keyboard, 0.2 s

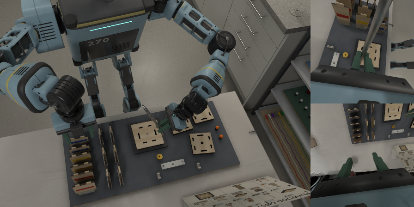R -178 798 375, 2 100 -8, 93 1 37, 60. L 93 1080 556, -61 78 -16, -25 0 97, 11. Base. Camera 1250, 6 84 53, 100 -7 0

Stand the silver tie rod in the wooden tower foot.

L> a17 w14 k2 j7 x10
